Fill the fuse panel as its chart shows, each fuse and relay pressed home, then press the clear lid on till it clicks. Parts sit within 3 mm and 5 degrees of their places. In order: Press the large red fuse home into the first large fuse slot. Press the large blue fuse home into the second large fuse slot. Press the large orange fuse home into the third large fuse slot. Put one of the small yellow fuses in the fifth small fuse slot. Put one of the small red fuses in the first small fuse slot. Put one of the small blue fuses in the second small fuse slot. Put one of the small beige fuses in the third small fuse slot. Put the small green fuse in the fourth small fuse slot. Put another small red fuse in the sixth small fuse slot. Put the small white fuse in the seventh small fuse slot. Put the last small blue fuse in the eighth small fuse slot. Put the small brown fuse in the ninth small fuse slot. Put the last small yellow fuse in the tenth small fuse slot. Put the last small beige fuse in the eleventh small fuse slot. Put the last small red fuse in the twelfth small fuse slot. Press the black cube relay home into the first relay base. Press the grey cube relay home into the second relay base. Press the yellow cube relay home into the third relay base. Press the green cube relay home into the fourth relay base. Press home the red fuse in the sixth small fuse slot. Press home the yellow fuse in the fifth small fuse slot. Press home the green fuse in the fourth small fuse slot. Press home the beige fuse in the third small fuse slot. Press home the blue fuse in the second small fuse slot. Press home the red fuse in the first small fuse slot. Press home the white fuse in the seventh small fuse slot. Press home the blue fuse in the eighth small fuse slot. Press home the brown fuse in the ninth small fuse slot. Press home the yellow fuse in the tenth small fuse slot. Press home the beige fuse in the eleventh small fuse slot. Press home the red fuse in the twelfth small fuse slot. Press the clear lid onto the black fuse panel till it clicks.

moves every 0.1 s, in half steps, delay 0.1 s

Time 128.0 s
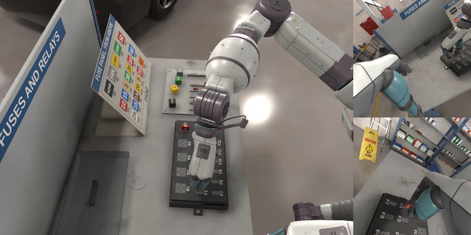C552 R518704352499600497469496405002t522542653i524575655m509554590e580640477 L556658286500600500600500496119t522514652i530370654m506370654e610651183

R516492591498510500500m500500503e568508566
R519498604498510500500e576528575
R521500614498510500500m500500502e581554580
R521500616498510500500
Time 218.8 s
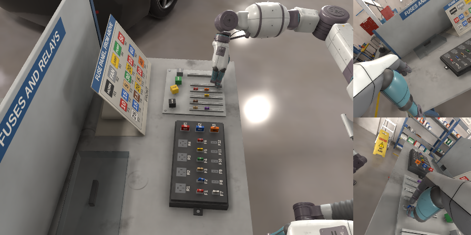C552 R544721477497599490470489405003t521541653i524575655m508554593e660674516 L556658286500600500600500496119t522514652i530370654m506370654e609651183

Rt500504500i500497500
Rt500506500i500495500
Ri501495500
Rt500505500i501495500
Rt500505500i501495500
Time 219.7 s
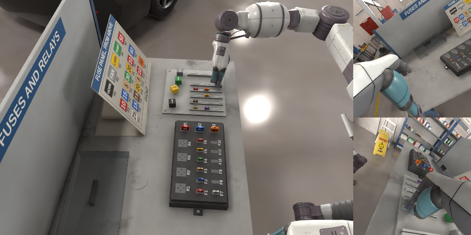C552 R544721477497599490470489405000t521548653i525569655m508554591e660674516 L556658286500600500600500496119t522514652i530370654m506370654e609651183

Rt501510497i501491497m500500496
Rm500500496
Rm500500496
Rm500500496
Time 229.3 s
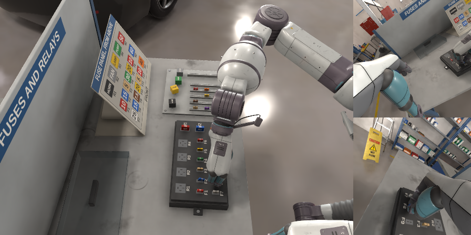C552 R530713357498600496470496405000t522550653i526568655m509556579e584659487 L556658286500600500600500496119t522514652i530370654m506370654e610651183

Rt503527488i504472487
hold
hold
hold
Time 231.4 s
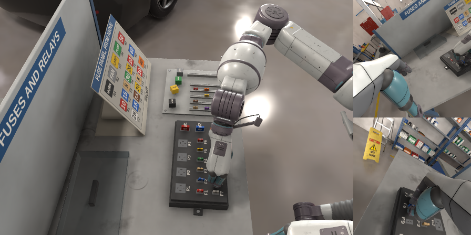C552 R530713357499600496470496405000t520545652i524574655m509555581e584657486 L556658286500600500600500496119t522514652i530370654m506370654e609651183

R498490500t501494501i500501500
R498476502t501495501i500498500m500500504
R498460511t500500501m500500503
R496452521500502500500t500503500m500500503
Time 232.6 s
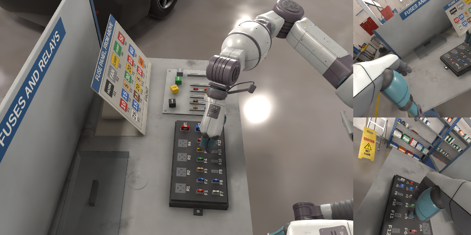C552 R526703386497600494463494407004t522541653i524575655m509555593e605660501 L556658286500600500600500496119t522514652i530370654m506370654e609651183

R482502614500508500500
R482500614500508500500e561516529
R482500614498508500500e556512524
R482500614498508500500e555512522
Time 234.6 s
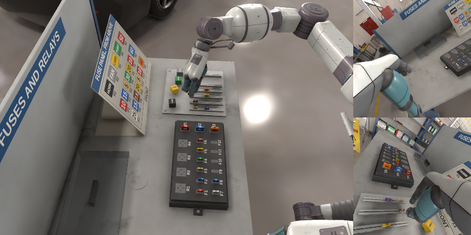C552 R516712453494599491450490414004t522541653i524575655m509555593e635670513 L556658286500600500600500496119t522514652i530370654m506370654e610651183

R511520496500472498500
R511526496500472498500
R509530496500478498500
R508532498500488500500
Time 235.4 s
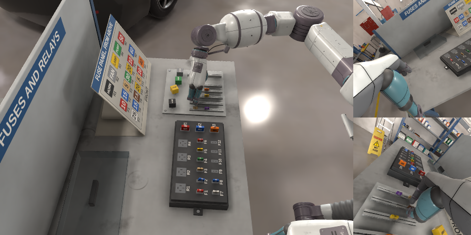C552 R519721452497599490471489405004t522541653i524575655m509555593e631673512 L556658286500600500600500496119t522514652i530370654m506370654e610651183

hold
Rt499501500i500498500
Rt500504500i501495500
R500498500t500505500
Rt500505500i501495500
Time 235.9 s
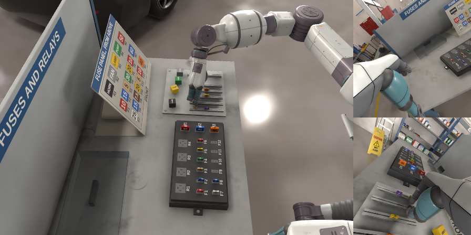C552 R519721452497599490471489405000t521543653i524572655m509555593e631673512 L556658286500600500600500496119t522514652i530370654m506370654e610651183

Rt500504500i501495500
Rt500504500i500495500
Rt500502499i500498499
Rt500505498i500495498m500500498
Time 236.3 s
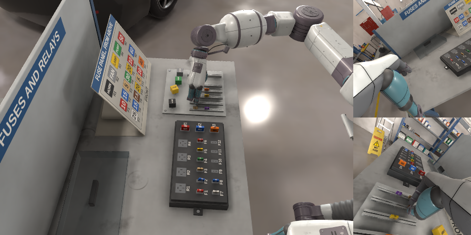C552 R519721451497599490471489405000t521546654i525568656m509555593e631672512 L556658286500600500600500496119t522514652i530370654m506370654e610651183

Rt501509497i501492497m500499496
Ri501491497
Rt501509497i502491497m500500496
Rm500500496
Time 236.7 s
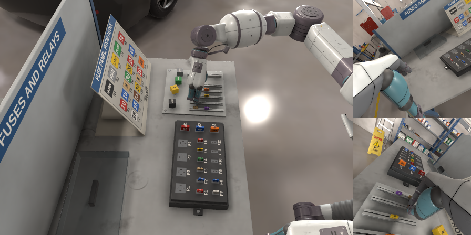C552 R519721452497599490471489405000t521547653i525568655m509554589e631673512 L556658286500600500600500496119t522514652i530370654m506370654e610651183

Rm500500496
Ri501491497m500500496
hold
Rm500500496
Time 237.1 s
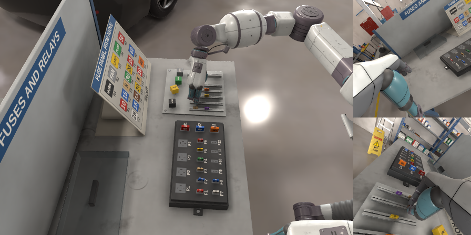C552 R519721452497599490471489405000t521547653i525567655m509554585e631673512 L556658286500600500600500496119t522514652i530370654m506370654e610651183

R500498502
R500496502m500500497
R501484504m500501498
R500468502e498484500
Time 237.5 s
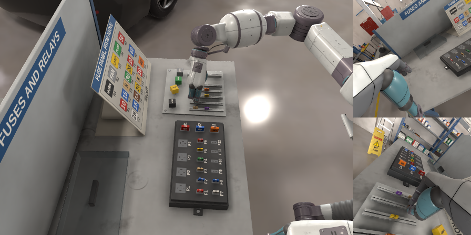C552 R519721452497599490471489405000t521547653i525567655m509554580e632672512 L556658286500600500600500496119t522514652i530370654m506370654e610651183

R500446498
R500424492
R503422475
R506438448
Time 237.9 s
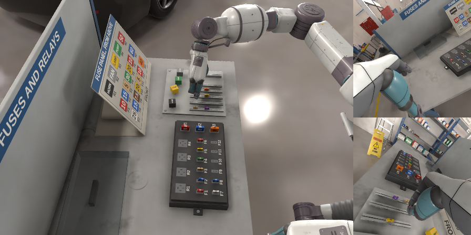C552 R520711451497599490471489405000t521547653i525567655m509555579e631670512 L556658286500600500600500496119t522514652i530370654m506370654e609651183

R511462420
R515484399
R516496387e476490494
R517500382e472486491
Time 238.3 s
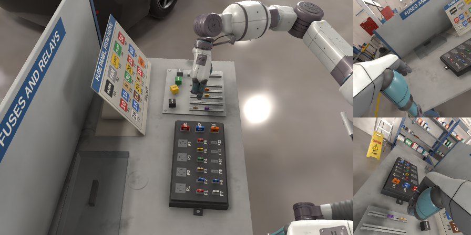C552 R521702437497599490471490405000t521547653i525567655m509555579e628668511 L556658286500600500600500496119t522514652i530370654m506370654e609651183

R518498384e467486488
R518500384e460488485
R518500384e456488482
R518500384e451486479
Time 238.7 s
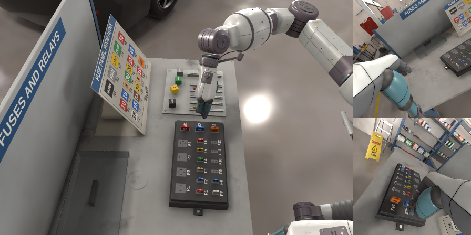C552 R525702414497600491471490405000t521547653i525567655m509555579e620665508 L556658286500600500600500496119t522514652i530370654m506370654e609651183

R518500384e448482476
R518500384
R517500389
R516500397e442484467
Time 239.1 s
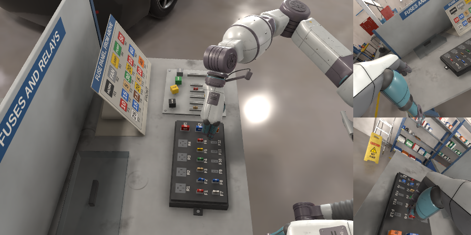C552 R528702388497600491471491405000t521547653i525567655m509555579e606661502 L556658286500600500600500496119t522514652i530370654m506370654e609651183

R513502412e451482471
R510504427e460484475
R508516445e467492478
R507532462498500500500
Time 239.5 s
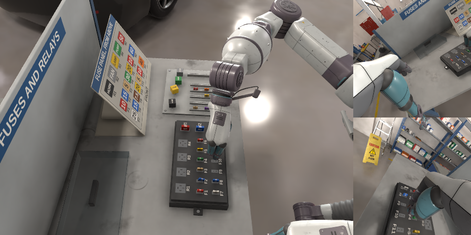C552 R531703371497600491471490405000t521547653i525567655m509555579e596657496 L556658286500600500600500496119t522514652i530370654m506370654e609651183

R502536479
R502536491
R500522498
R502512500
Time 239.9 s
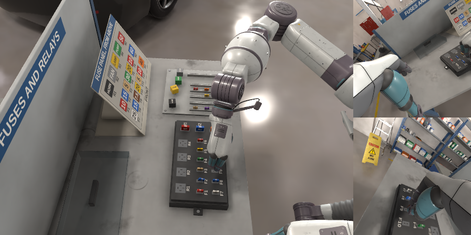C552 R531709367497599490471490405000t521547653i525567655m509555579e595659495 L556658286500600500600500496119t522514652i530370654m506370654e610651183

hold
hold
hold
R498500498
R498502498
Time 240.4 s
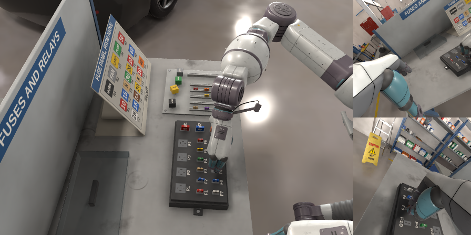C552 R531710367497599490470490405000t521547653i525567655m509555579e595660495 L556658286500600500600500496119t522514652i530370654m506370654e610651183

R500504498
R500506498
R500508500
R500510500
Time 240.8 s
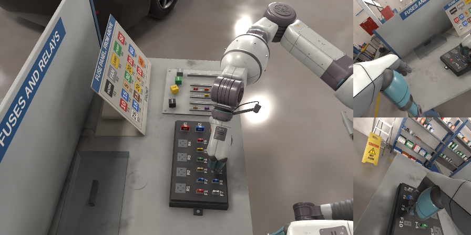C552 R531711366497599490471490405000t521547653i525567655m509555579e594660495 L556658286500600500600500496119t522514652i530370654m506370654e610651183

hold
hold
hold
Rt503513496i503486495
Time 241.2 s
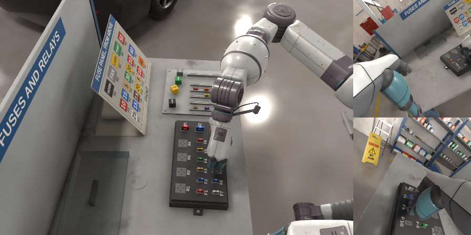C552 R531712366497599490471490405000t521547653i525567655m509555579e594661495 L556658286500600500600500496119t522514652i530370654m506370654e610651183

Rt503517494i503482493
R500504500502500500500
R500506500506500499500t503517494
R498508500508500498500m500501499
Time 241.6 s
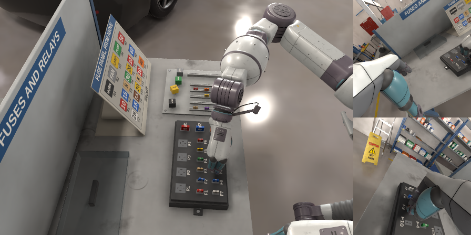C552 R531712366497599490471490405000t521548653i525567655m509555579e594661494 L556658286500600500600500496119t522514652i530370654m506370654e610651183

R498508500508500498500
R498510500506500499500e492488489
R498510500505500497500
hold
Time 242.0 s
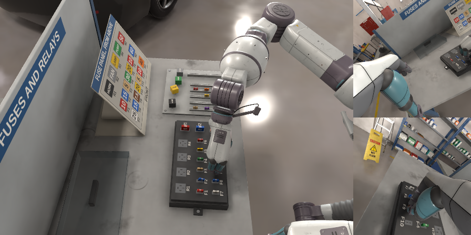C552 R531712366498600495471495405000t521548652i525567655m509556578e592658492 L556658286500600500600500496119t522514652i530370654m506370654e610650183

hold
hold
hold
Rt505525490i505475488
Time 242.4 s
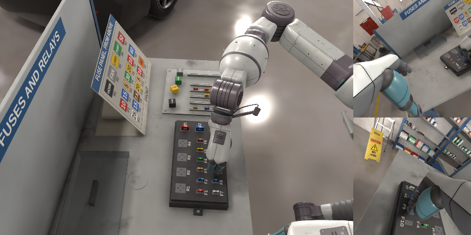C552 R531713366499600496471496405000t521548652i525567655m509556578e591658492 L556658286500600500600500496119t522514652i530370654m506370654e610650183

R498510502t505526489i505473487
R496516503t505527489
R497522505
R499522504
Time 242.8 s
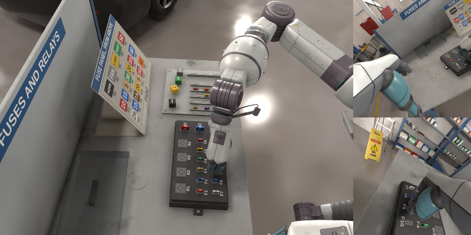C552 R531713366499600496470496405000t521548652i526566655m509556578e591658492 L556658286500600500600500496119t522514652i530370654m506370654e610650183

hold
R496518503502500500500t503526489i504473487
hold
hold
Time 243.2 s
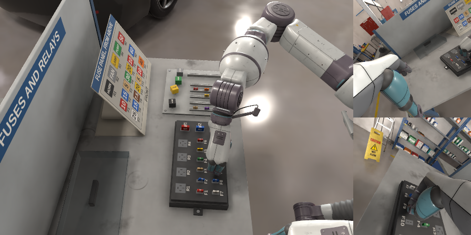C552 R531713366499600496470496405000t522549652i526567655m509556578e591658492 L556658286500600500600500496119t522514652i530370654m506370654e610650183

R498510502
R498504502
R498502502
hold
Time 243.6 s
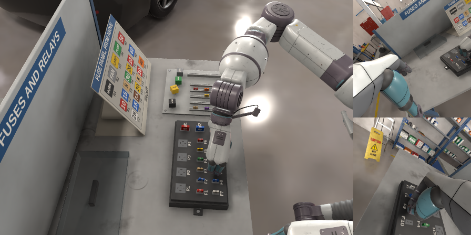C552 R531713366499600496470496405000t521549652i526567655m509556578e591658492 L556658286500600500600500496119t522514652i530370654m506370654e610650183

hold
Rt503520492i503479491
Rt501507498i501493498
Rt500499500i500501500
hold
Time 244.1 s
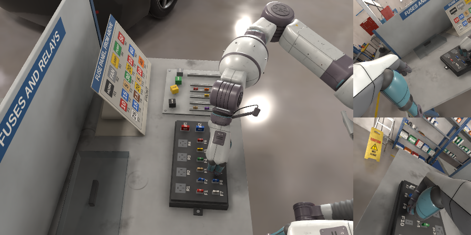C552 R531713366499600496470496405000t521548652i526567655m509556578e591658492 L556658286500600500600500496119t522514652i530370654m506370654e610650183

Rt500499500
Ri500500499
Rt500497500i500502500
Rt500496500i499504500
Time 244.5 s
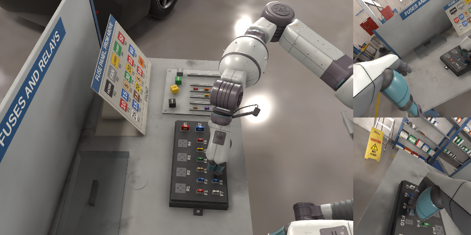C552 R531713366499600497470496405000t521547653i526569655m509556578e591658492 L556658286500600500600500496119t522514652i530370654m506370654e610650183

Rt500495500
Rt500495500
R500500500i500502500
R500490500i500502500
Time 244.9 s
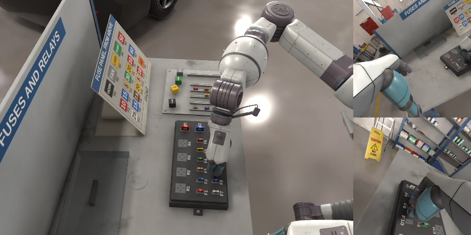C552 R531713367499600497470496405001t521543652i525572655m509556578e591658492 L556658286500600500600500496119t522514652i530370654m506370654e610650183

R498476500
R498458509500502500500t501501500m500499505
R498450521t500501501i499501500m500499507e518482511
R498458543498504500500m500500507e535490522
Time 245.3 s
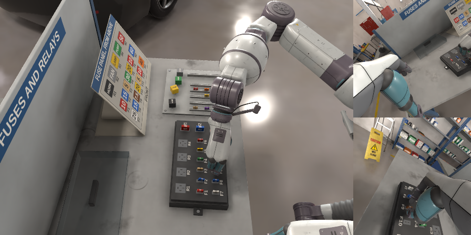C552 R531708368499600497470497405003t521541652i525574655m509555581e593656493 L556658286500600500600500496119t522514652i530370654m506370654e610651183

R498476564498506500500t500500501m500500504e549502533
R497490586498510500500m500500503e566516544
R497498598498510500500m500500503e574520546
R497502609498510500500e580524545
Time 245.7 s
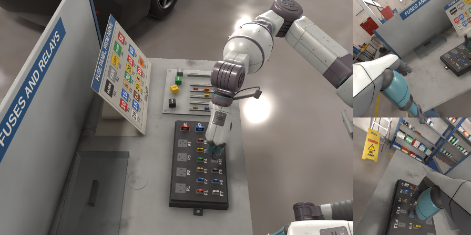C552 R530703379498600496466495406003t521542653i524575655m509555587e601657499 L556658286500600500600500496119t522514652i530370654m506370654e610650183

R496500611498510500500m500500503e584524544
R496500613500512500500e581526539
R496500613500512500500m500500502e578524533
R496502613500512500500m500499503e575520528
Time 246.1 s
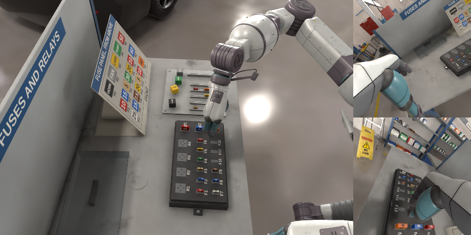C552 R530703401497600494459493409003t521541653i524575655m509555590e618662507 L556658286500600500600500496119t522514652i530370654m506370654e609651183

R496500613498512500500e574518524
R496500613498512500500e569518521
R496500615500510500500
R496500613500510500500
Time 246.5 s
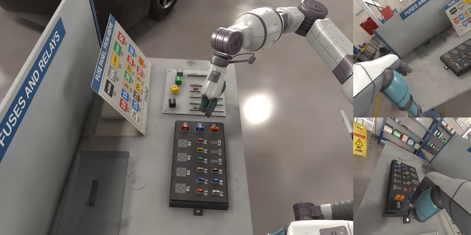C552 R530703423496600492452491413003t521541653i524575655m509554593e634666513 L556658286500600500600500496119t522514652i530370654m506370654e610651183

R496500613500512500500
R496502611500512500500
R495504607500510502500
R496518591500508502500
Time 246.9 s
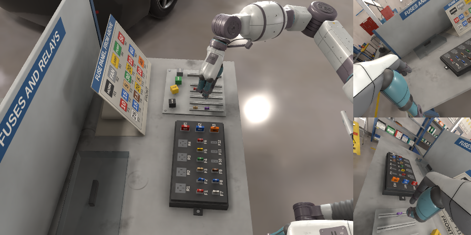C552 R529703446495600492445490417003t521541653i524575655m509554593e645670515 L556658286500600500600500496119t522514652i530370654m506370654e610651183

R498532570500508500500
R498540543
R498538519
R499524504
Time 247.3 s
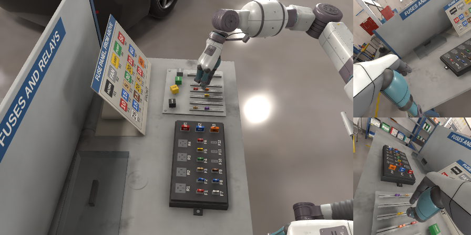C552 R529708461494599491441489420003t521541653i524575655m509554593e651672516 L556658286500600500600500496119t522514652i530370654m506370654e610651183

hold
hold
hold
R504504497500492500500
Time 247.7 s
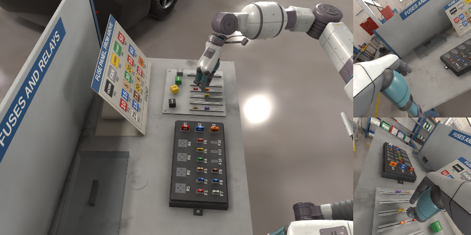C552 R528711462494599492441490420003t521541653i524575655m509554593e651672516 L556658286500600500600500496119t522514652i530370654m506370654e610651183

R507510496500482500500
R509518494500472500500
R511520494500466500500
R513522491500464500500
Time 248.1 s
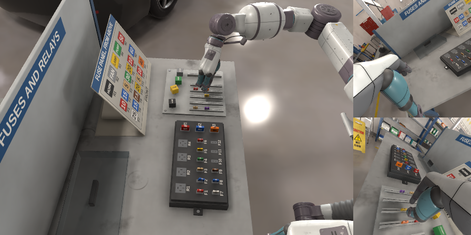C552 R530714461495599491453489412003t521541653i524575655m509554593e650672516 L556658286500600500600500496119t522514652i530370654m506370654e610651183

R511524494500468498500e475494497 Le502500500
R507530496500480498500
R502532498500490498500
R502526500
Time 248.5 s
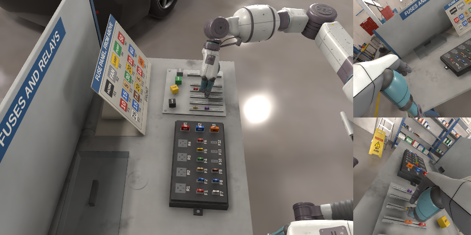C552 R532719460496599490470489405003t521541653i524575655m509554593e646672515 L556658286500600500600500496119t522514652i530370654m506370654e610651183

hold
hold
hold
hold
Rt500504500i500498500
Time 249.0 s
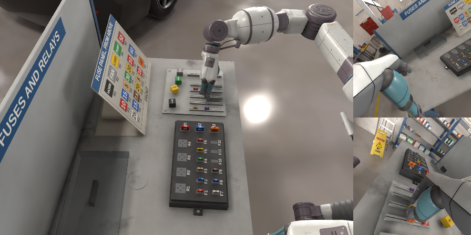C552 R532721460497599490471489405003t521541653i524575655m509554593e645672515 L556658286500600500600500496119t522514652i530370654m506370654e610651183

Rt500505500i500496500
R500498500t500505500
Rt500505500i500496500
Rt500505500i500496500
Rt500500499i500497500
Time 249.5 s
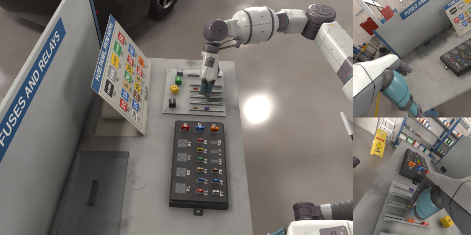C552 R532721460497599490471489405000t521547654i524571655m509554593e645672515 L556658286500600500600500496119t522514652i530370654m506370654e610651183

Rt501503499i501497499m500500499
Rt501507497i501494497m500500497
Rt501510497i501492497m500499496
Rm500500496
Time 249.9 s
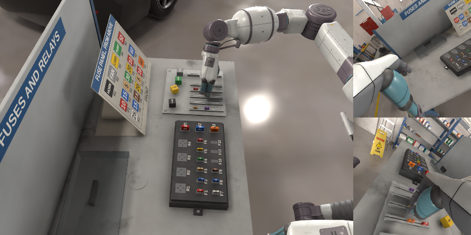C552 R532721460497599490471489405000t521548653i525569654m509554591e645672515 L556658286500600500600500496119t522514652i530370654m506370654e610651183

Rm500500496
Rm500500496
Rm500500496
Rm500500496
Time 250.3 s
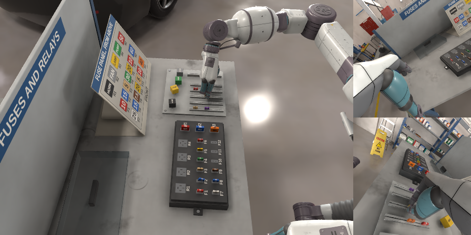C552 R532721460497599490470489405000t521548653i525569655m509554587e645672515 L556658286500600500600500496119t522514652i530370654m506370654e610651183

hold
Rm500500496
R500500502
R499498504
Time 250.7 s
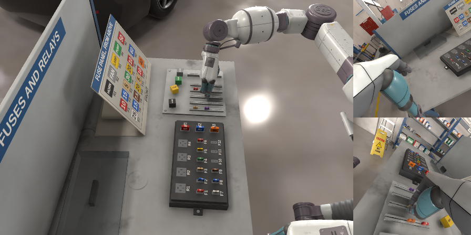C552 R532721460497599490470489405000t521548653i525569655m509554582e645672515 L556658286500600500600500496119t522514652i530370654m506370654e610651183

R499484504m500501498
R500468502
R500444498
R501428494
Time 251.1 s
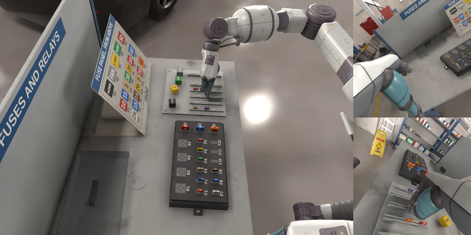C552 R532717460497599490470489405000t521548653i525569655m509555579e645672515 L556658286500600500600500496119t522514652i530370654m506370654e610651183

R499424474
R500436449
R500460418
R502482396500500500500e473486495
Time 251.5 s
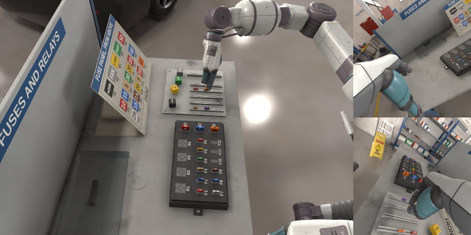C552 R532703454497599490470490405000t521548653i525569655m509555579e642670514 L556658286500600500600500496119t522514652i530370654m506370654e610651183

R502496385e468484492
R501500384e462484491 Le500504498
R501502382e455490491
R501500382e450486485
